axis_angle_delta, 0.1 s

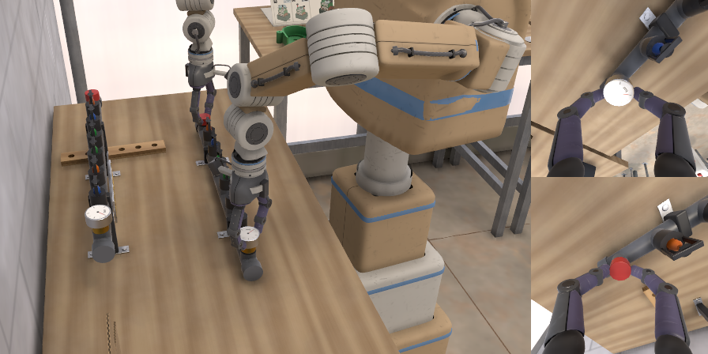R 332 -332 69, 0 0 -100, 67 74 0, 26, tips 0 -20 145, 0 22 146. L 388 168 84, -1 0 -100, -80 -60 1, 35, tips 0 25 145, 0 -27 146. Base. Camera 695 1043 840, -30 -77 -56, -94 35 1

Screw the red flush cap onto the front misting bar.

right position: 0.0 0.1 -0.2; rotation: 0.00 0.00 -1.00 28.0; gripper: 1.1; thumb: 0.0 2.5 -1.2; index: 0.0 -3.8 -1.9
left position: 0.2 0.0 -0.2; rotation: -0.01 -0.02 -1.00 17.5; gripper: 2.1; thumb: 0.0 -2.6 -1.1; index: 0.0 3.9 -1.8
base: 0.0 0.0 0.0
